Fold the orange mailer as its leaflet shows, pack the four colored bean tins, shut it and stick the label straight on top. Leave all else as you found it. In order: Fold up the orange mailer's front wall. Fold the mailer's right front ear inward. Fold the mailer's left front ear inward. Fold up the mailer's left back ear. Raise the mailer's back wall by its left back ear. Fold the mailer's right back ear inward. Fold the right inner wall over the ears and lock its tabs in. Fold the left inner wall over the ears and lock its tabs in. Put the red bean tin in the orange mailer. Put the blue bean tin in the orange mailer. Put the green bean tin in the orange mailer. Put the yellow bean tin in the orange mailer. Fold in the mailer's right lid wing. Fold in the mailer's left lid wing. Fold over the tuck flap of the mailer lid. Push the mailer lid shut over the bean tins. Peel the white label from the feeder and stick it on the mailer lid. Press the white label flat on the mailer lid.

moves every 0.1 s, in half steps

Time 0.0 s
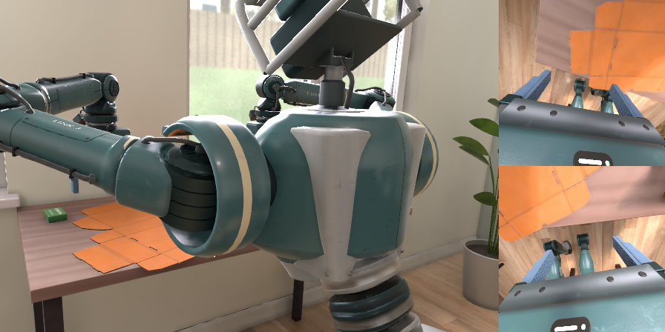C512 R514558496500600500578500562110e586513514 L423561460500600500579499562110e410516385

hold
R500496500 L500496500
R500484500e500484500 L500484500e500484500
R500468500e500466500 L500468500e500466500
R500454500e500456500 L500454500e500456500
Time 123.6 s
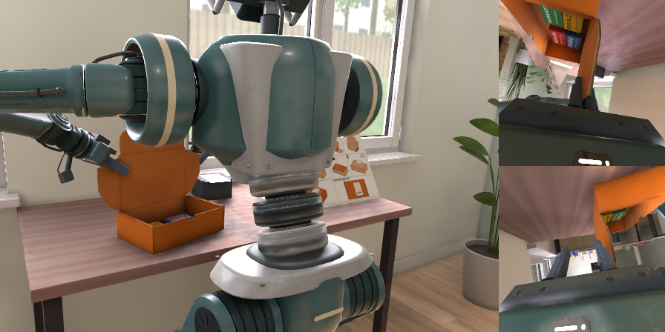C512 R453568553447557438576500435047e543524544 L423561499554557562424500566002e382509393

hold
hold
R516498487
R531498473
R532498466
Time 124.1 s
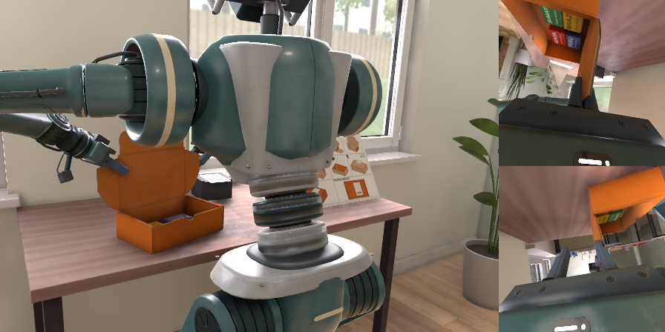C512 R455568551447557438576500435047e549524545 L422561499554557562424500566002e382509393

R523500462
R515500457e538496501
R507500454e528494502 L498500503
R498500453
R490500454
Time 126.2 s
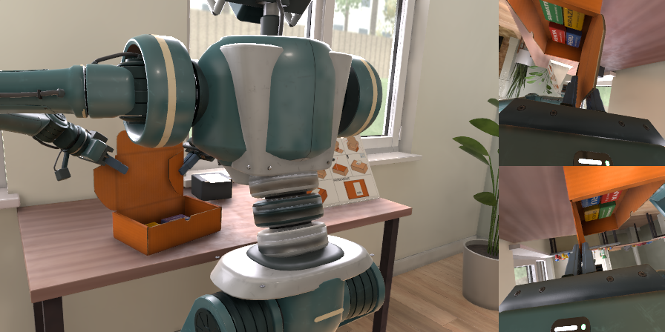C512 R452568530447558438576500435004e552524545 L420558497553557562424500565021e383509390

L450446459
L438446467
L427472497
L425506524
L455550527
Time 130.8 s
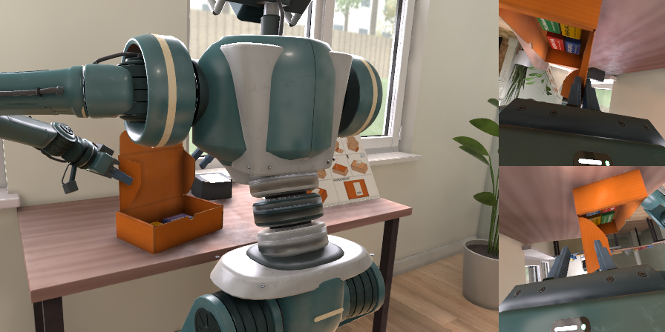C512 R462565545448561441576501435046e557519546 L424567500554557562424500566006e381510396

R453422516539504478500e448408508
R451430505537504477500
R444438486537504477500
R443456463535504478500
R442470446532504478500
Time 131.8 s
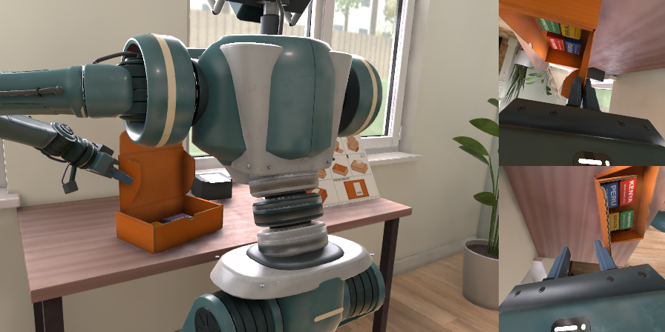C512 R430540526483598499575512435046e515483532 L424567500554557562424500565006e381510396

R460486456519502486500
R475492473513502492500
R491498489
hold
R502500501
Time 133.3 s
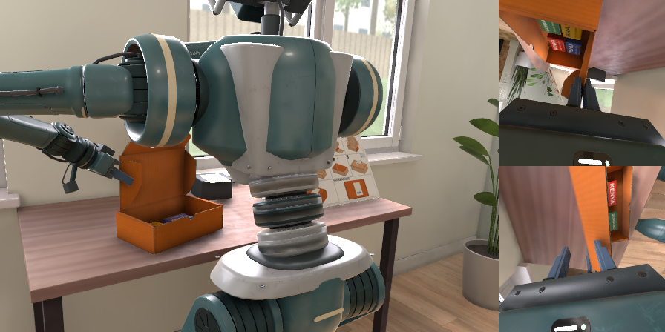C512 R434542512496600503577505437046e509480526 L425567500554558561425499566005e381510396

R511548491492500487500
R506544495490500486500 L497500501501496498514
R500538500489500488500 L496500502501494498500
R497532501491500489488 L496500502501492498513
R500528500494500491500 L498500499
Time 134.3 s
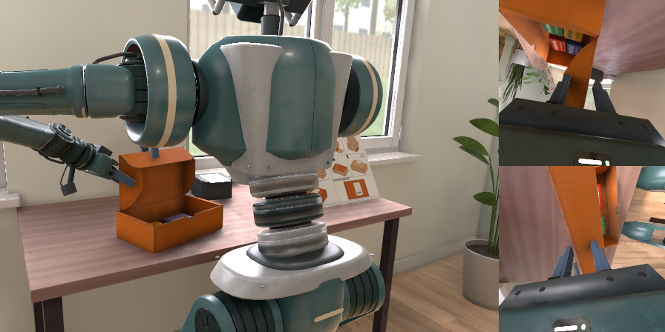C512 R436553510511599491577486437034e504489525 L424567496552557564423500563047e382510391

L475502469
L466502468
L458500469
L455504470500502500460
L466524494500508500460
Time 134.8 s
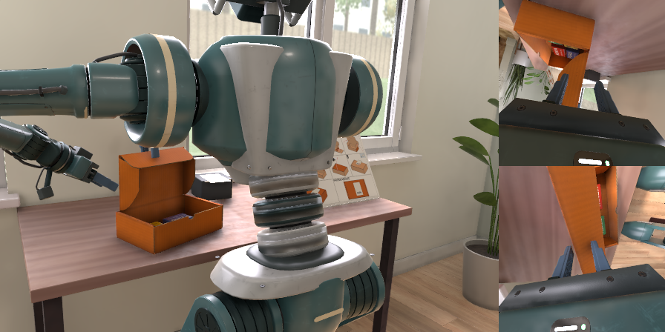C512 R436553510511599491577486437034e504489525 L414568487552557563423500564045e385509382

L477544520500514500460
L491556535500518500464
L500558539500518500500
L514554541
L527550542e494522559
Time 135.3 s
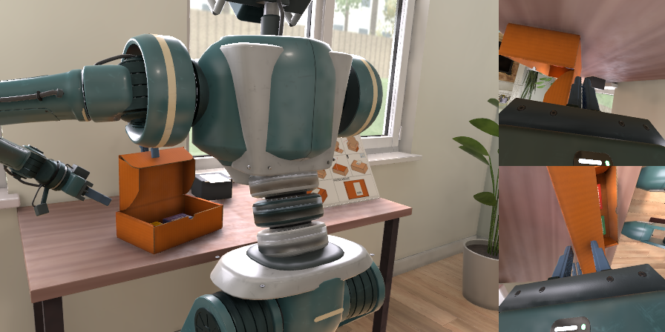C512 R436553510511599490577486437034e504489525 L413582496560557556432500574000e382516398

L537546542e496518555
L538542540e501526549
L532536534e504532537
L525528527e504524529
L514516515e503514517
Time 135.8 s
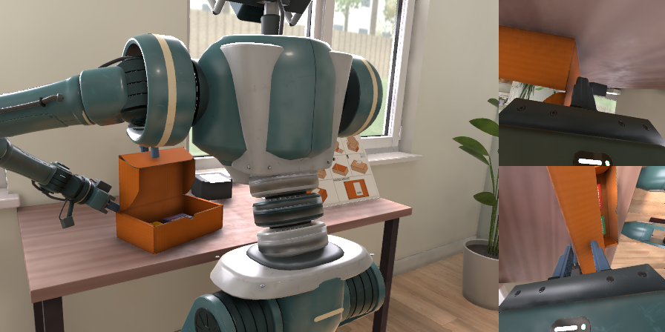C512 R436553510511599491577486437034e504489525 L422592506560557556432500573000e382523410

hold
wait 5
L500502500
hold
hold
hold
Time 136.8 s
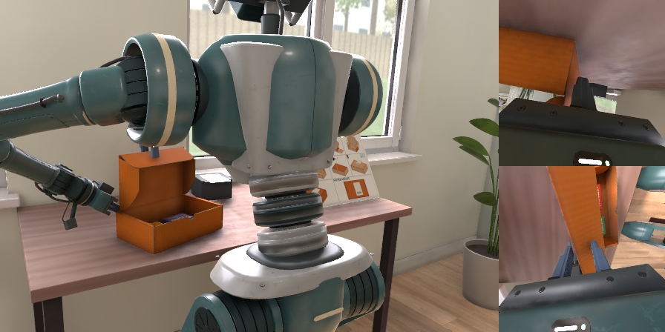C512 R436553510511599491577486437034e504489525 L423593506560557556432500573000e382523410

R504510493503500502500 L505500496
R512514486504498505500 L507500493
R518516481505498506500 L504502493
R521518480509500508500 L503502495
R525522478508500510500
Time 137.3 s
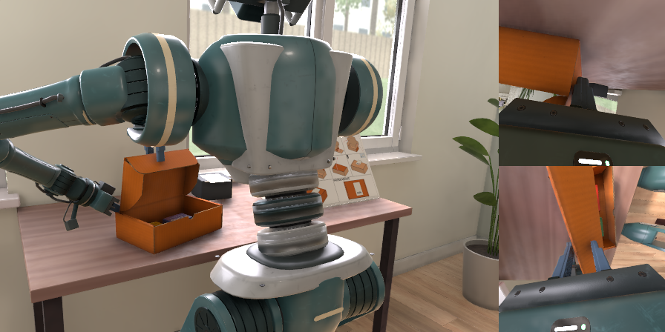C512 R441555505506600495577493437034e508487528 L424593505560557556432500573000e382523409

R529528476508500510500
R529532476509500511500
R527536478511500512500
R525540478513500513500
R525542478513500516500
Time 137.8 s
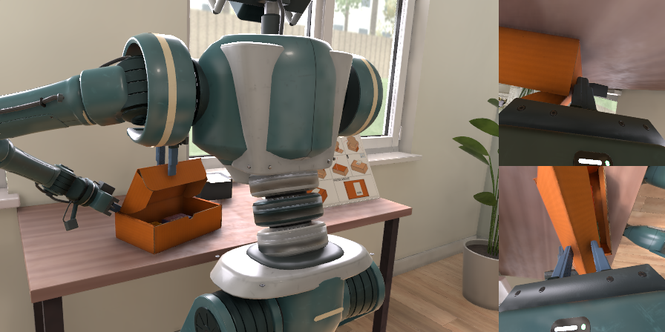C512 R450562498495600505578507437035e514483531 L424593505560557556432500573000e382523409

R522544481519502525500
R521548483523500530500e496476485
R517548485526500532500e483482479
R515546488526500532500
R511544491525500531500
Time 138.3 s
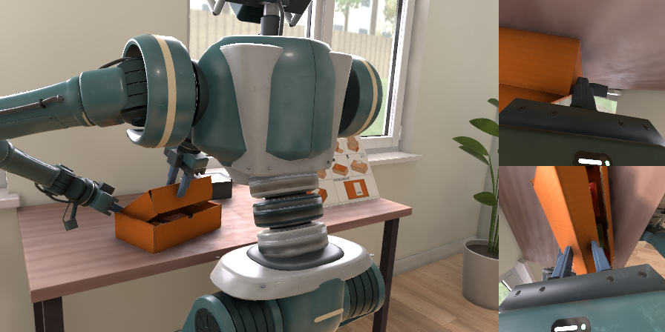C512 R456573493467590527571543443035e512479528 L424593505560557556432500573000e382523409

R508544491521500529500
R504540493521500526500
R503534495517500521511
R506522492502500504500
R510514490489500488518
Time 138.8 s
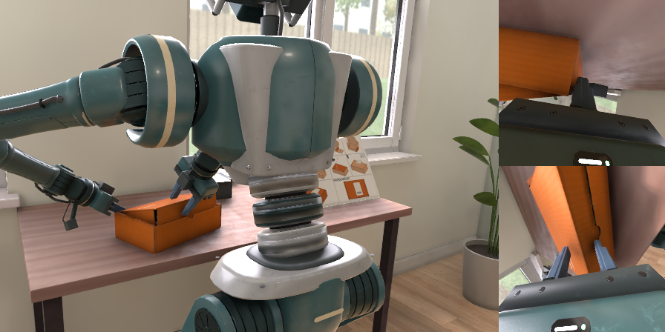C512 R459581491454580538563559449046e503487524 L424593505560557556432500573000e382523409

R510510490482500480500
R511510491480500477507
R511514491480500477500e512492508
R510520492481500478500
R507524493483500479500 L492496502
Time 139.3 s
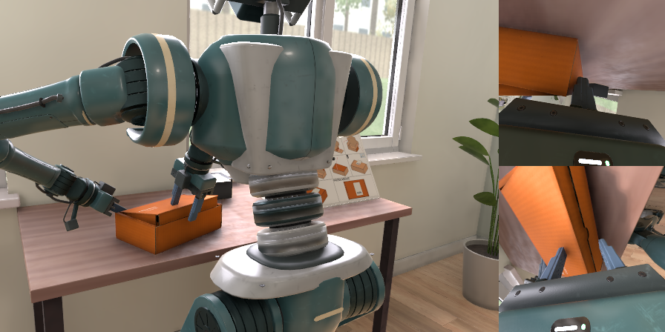C512 R462585488474594521573534440062e507485527 L424593505560557556432500573000e382523409

R506526495485500483500 L484490499
R503524495487500487500 L475476490
R502522497491500489500 L467464480
R501518498 L462450467
R500516500 L463442455
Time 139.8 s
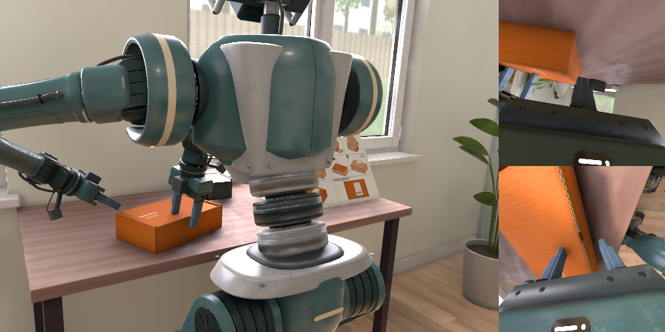C512 R462589488483598513576522438062e507489528 L417585500560557556432500573000e382519402

L467436446
L470434441
R501506498 L479434435
R501496498 L492434434
R501482498 L506438438
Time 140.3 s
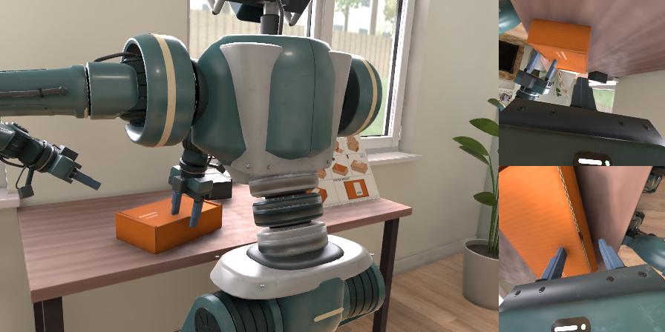C512 R462588488483598513576522438062e507489528 L410565482560558556432500573000e386510382

R500466500 L516444441
R499448502 L522456450
R498434503e523452499 L524464458
R499434502e522450496 L521476469
R499444502 L516486480
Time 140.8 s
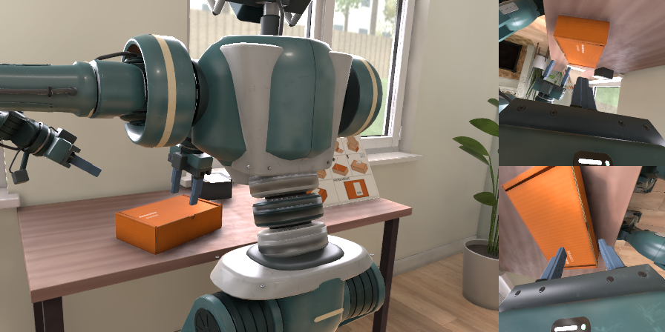C512 R462573488483598513576521438062e512479528 L416555470560558556432500573000e393506367

R499468502 L508494491
R500490500498500499500
hold
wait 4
R500502500
hold
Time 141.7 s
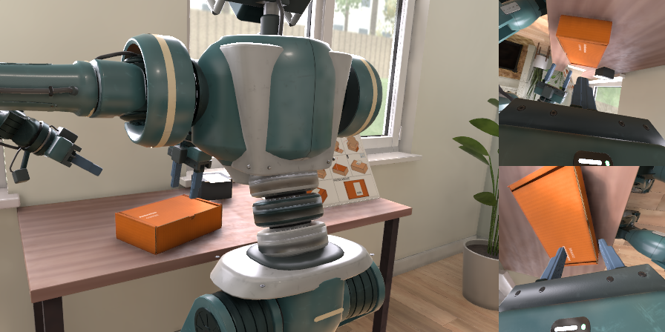C512 R462570488484598513576521438062e514477529 L416554469560558556432500573000e394505366

hold
hold
R512490525505502503469 L499494497496512507500
R526478551510504507500 L501490496493526514500
R537468574513506509500 L501486496491536523500
R547460588515506513500 L498482492490544529500
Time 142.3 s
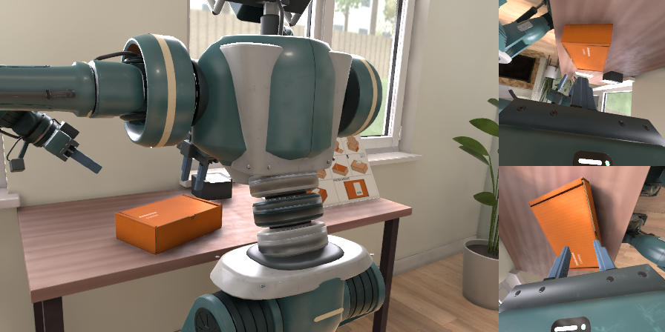C512 R466567495481597518574526438044e523473532 L417553469562564546442498582000e391506371

R550458594517508514500 L498480492491548530500
R550458594517508511500e599468511 L497480493494548530500
R550458594518508510500 L495480494496548531500
R549458591519508511500 L493478496497548532500
R550458594518508512500 L495478497502546533500
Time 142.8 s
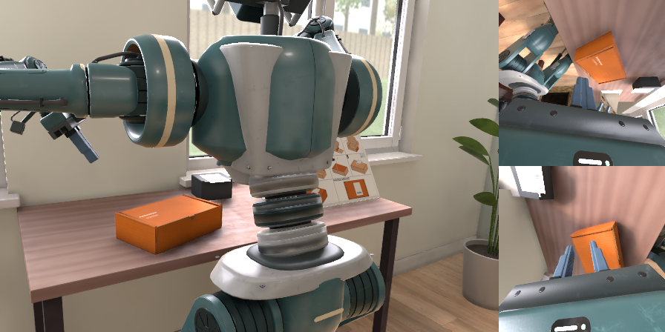C512 R481555524470588536564546439031e552466536 L415546467551585512490492599000e384506385

R550458594517508511500e620524509 L494478498506548531500e490482537
R551458593518508510500e617550509 L494478498509548530500
R551456595520508509500e614560503 L493476500511548530500
R551456595520510509500e605556492 L493476500513548528500
R552458594518510510500e594556482 L493476503515548527500
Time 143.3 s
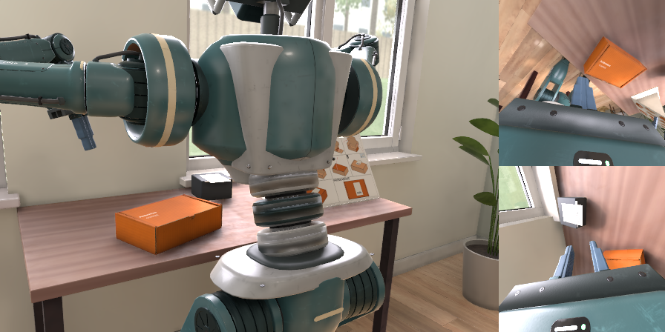C512 R495543550465577553554563444031e584477536 L413540466527596502539487591000e382502393

R551456593518508510500e586556476 L492476504519546525500
R552456594520508509500e574548473 L494476505521546522500
R552456594520508509500e562534469 L496476507523548520500
R549458589518508510500 L496476507524546519500
R540466573514506507500 L497480505520536513500
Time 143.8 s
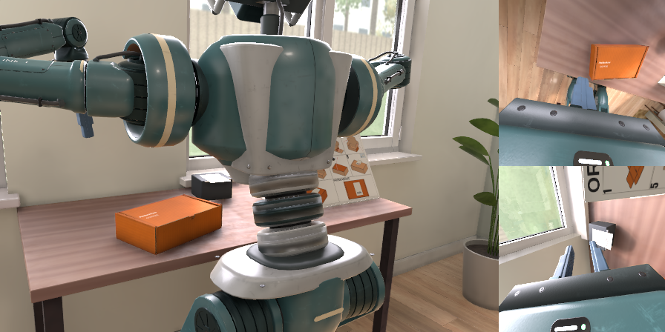C512 R509531576463563568544576452031e603489529 L412533468509598515577483561000e383501391

R528474551511504505500 L498486503513526509500
R515486527508504503500 L499492502508514506500
hold
L500500500501500498500
hold
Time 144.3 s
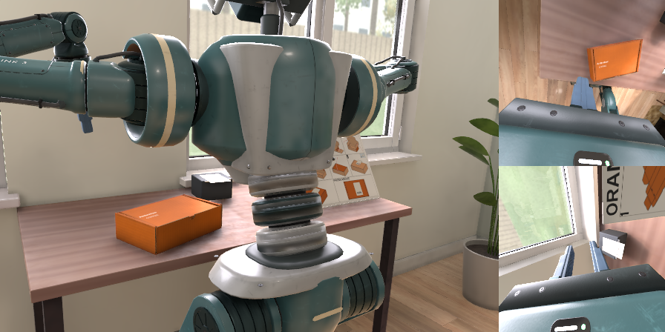C512 R513527583464558573541580456031e606492527 L412531468507598521585483550000e383501389

hold
hold
B497496505
B491490513
B485484521
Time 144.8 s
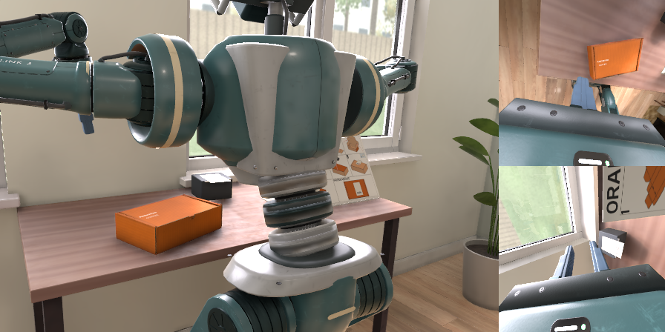C512 R512528582462559571542580457031e607492528 L414531465507597521583482552000e386501386

B480478528
B476473535
B473469541
B470466544
B469465545
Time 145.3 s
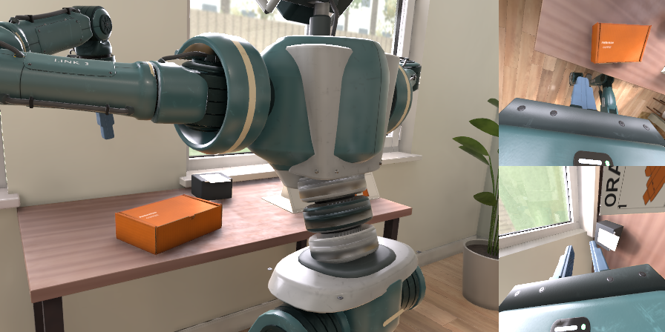C512 R512527577452559565548580464031e612492537 L432531447504597522575482564000e414501366

B470466545
B472467543
B474470539
B477474534
B482480527
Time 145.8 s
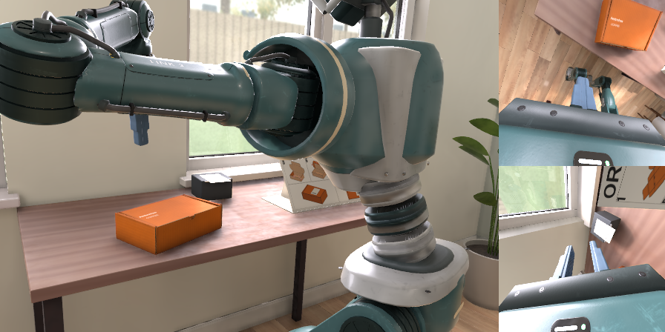C512 R511527573443559558552580471031e617492548 L451531433501597523565482574000e448501348

B487486519
B493492510
hold
hold
hold
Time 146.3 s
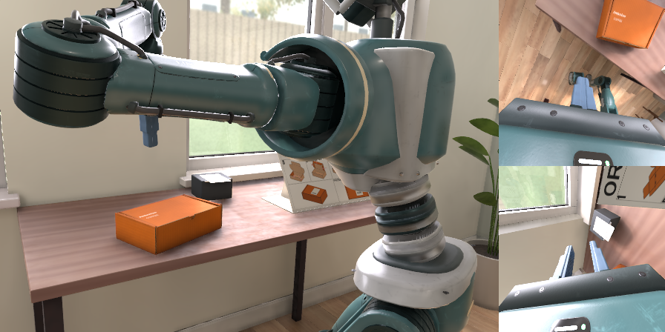C512 R511527572441559556553580473031e618492551 L456531429500597523562482576000e456501345

hold
hold
hold
hold
R487522499500508500500
R472548498500518500500
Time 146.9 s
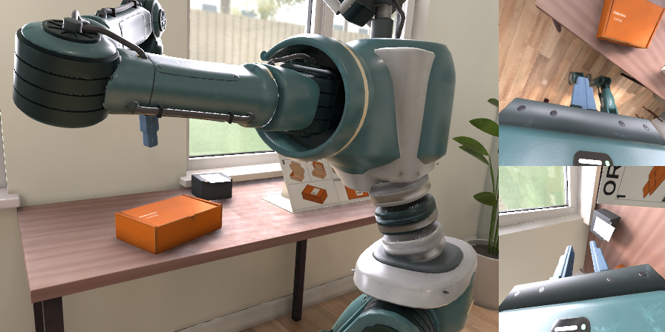C512 R511528572441558556553580472031e616491552 L456531429500597522562482576000e456501345

R457570499500524500500
R452582498500530500500
R448588496500532500500e370502514
R448588496500532500500e367514504
R449588495500532500500e373528495
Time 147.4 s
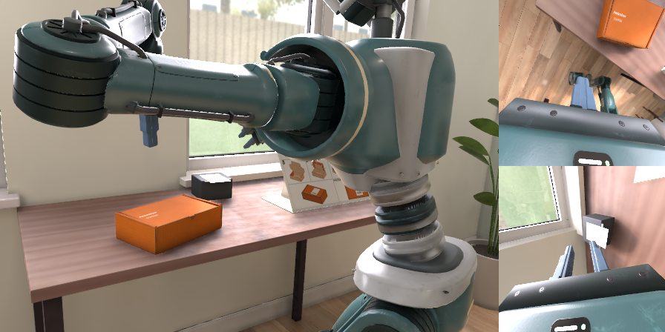C512 R497552571460559571543580458031e584491556 L456531429500597522562483576000e456501345

R449588495500532500500e375542484
R449588495500532500500
R453586492498530501500
R461570494500524503500
R472548495500518500500
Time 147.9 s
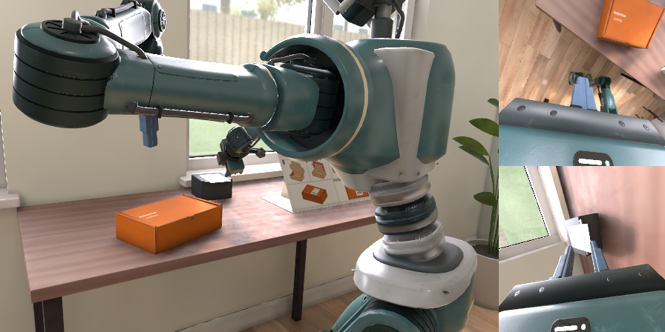C512 R484575569482559579529580447031e555505549 L456531429500597522562482576000e456501345

R486524498
R496506501500502500500
hold
R500500500
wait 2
R497506510
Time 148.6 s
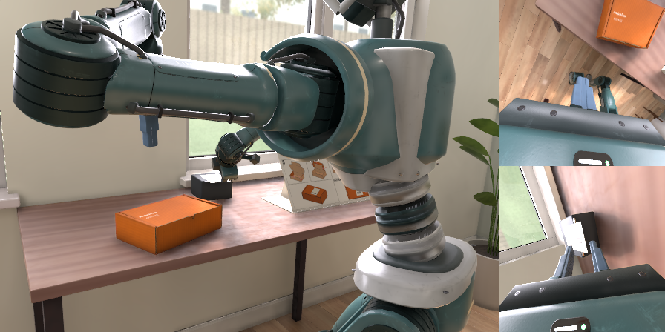C512 R482578569485559580527580446031e551508547 L456531429500597522562482576000e456501345

R494514522
R491520529500498500500
R489520530
R489522530
R491522529
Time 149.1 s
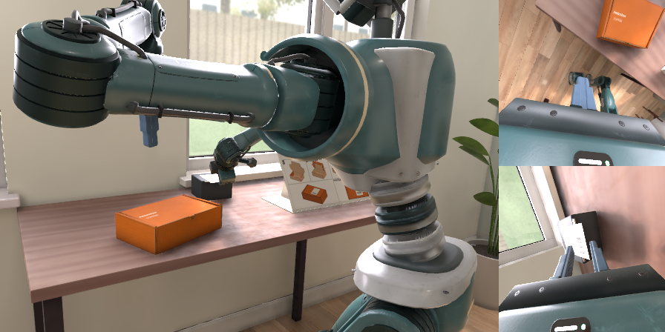C512 R480583576485559579527580446031e551511547 L456531429500597522562482576000e456501345

R496518525
R497512517
R499506508
hold
hold
R500500500500500500469
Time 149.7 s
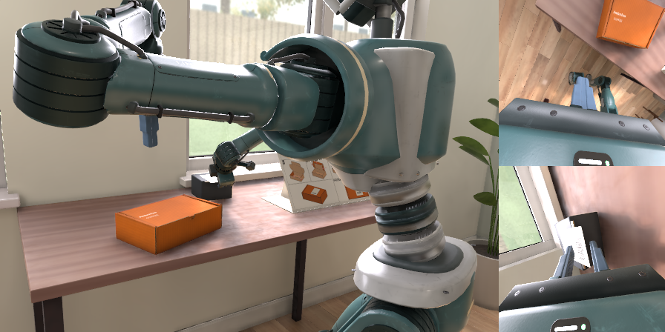C512 R479586580485559579528580446031e550513546 L456531429500597522562482576000e456501345

hold
hold
hold
hold
hold
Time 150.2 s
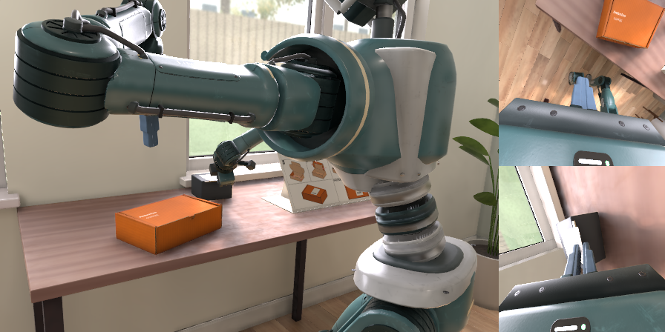C512 R479584580484557580527581447003e550512546 L456531429500597523562482576000e456501345

R498516501
R499522498
R500518497
R500516497
R502506496
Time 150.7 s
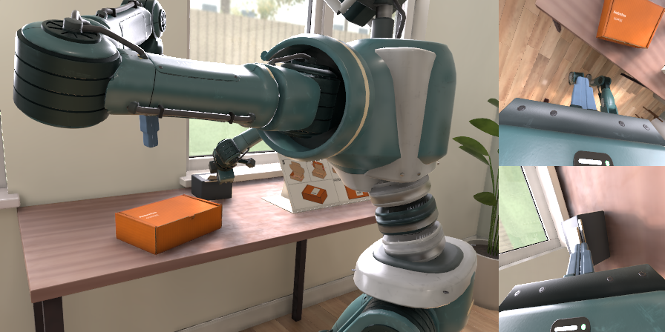C512 R479582581484556581527582449000e551512547 L456531429500597523562482576000e456501345

R501492494
R503474490
R502454486
R502446489
R500446493
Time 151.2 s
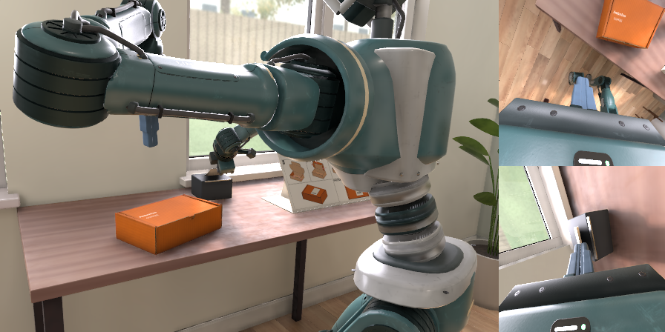C512 R479574579484558580527580447000e553506548 L456531429500597523562482576000e456501345

R503450493e507462503
R503454493e510468503
R502466496e507484503
Re503492500
R500496500
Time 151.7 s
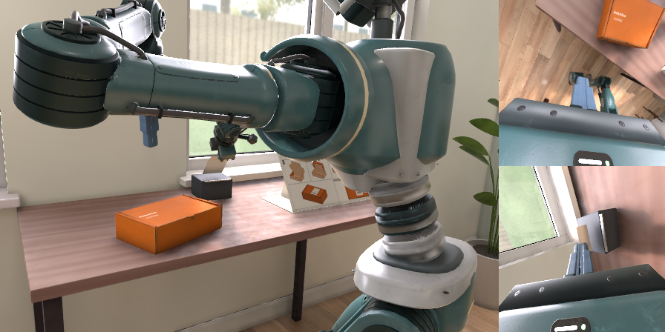C512 R480564577485559579528580446000e555500549 L456531429500597522562482576000e456501345

hold
hold
R487494472501494502500 L484512522499488496500
R475488441501490502500 L465524544497474492500
R465482417503486500500 L451534562496462488500
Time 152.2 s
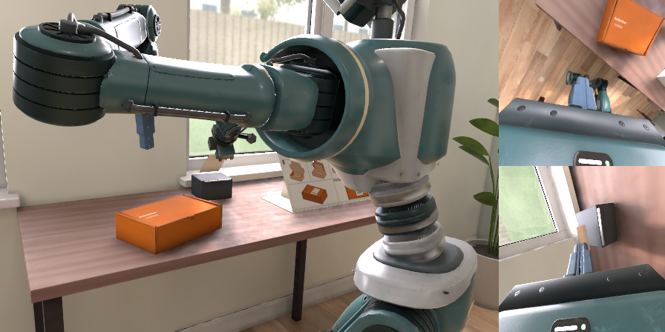C512 R478563573482558579529580448000e553499548 L453533433501598522557482580000e453501350

R460478400503482500500 L440538575498454487500
R458478390500480500500 L435542581498450484500
R458482390500480500500 L437542584498450484500e470502578
R460490389500480500500 L445544584498450484500
R462498389500480500500 L455546581498452484500
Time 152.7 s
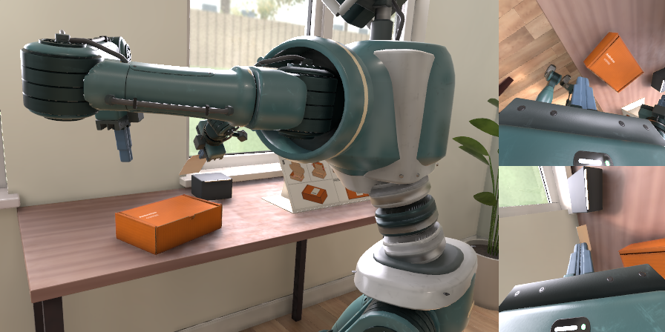C512 R467557545468557575537581454000e542497540 L437544454506598520514479597000e444503371

R464504388500482500500e445502451 L467550581498452484500
R463512386499482498500e443506445 L477554581500450483500
R465518390499482498500 L486554577501450484500
R467524393499482498500 L494556573502450486500
R473520411499486498500 L500554569505450487500
